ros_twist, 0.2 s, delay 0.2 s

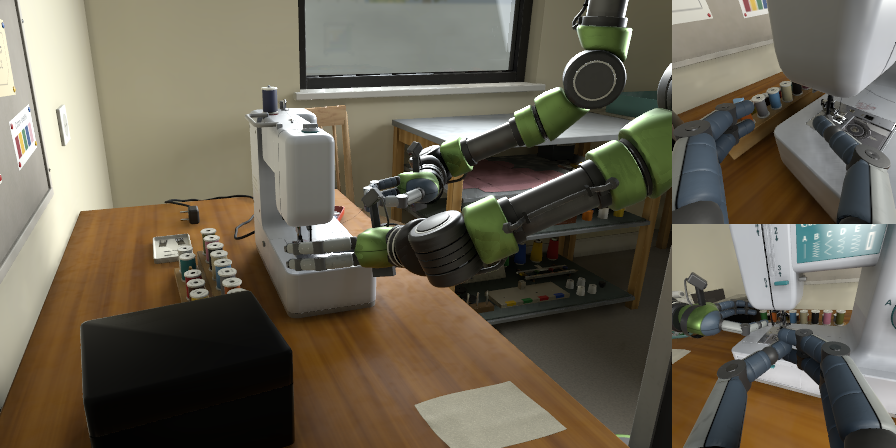R 498 -199 138, 89 46 -7, 46 -89 0, 0, tips 0 0 142, 12 2 145, -12 2 145. L 632 -45 112, 85 -49 -21, -53 -82 -23, 65, tips 0 41 146, 12 -41 147, -12 -40 147. Base. Camera 721 726 433, -16 -93 -34, -99 17 0

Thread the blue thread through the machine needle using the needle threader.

right_twist: {linear: {x: 0.000, y: 0.000, z: 0.000}, angular: {x: 0.00, y: 0.00, z: 0.00}}
right_gripper: {position: 0.001}
right_thumb: {thumb_x: 0.000, thumb_y: 0.000, thumb_z: 0.000}
right_index: {index_x: 0.000, index_y: 0.000, index_z: 0.000}
right_middle: {middle_x: 0.000, middle_y: 0.000, middle_z: 0.000}
left_twist: {linear: {x: -0.004, y: 0.003, z: -0.002}, angular: {x: 0.00, y: 0.00, z: 0.00}}
left_gripper: {position: 0.076}
left_thumb: {thumb_x: 0.000, thumb_y: 0.004, thumb_z: -0.003}
left_index: {index_x: 0.000, index_y: 0.000, index_z: 0.000}
left_middle: {middle_x: 0.000, middle_y: 0.000, middle_z: 0.000}
cmd_vel: {linear: {x: 0.000, y: 0.000}, angular: {z: 0.00}}
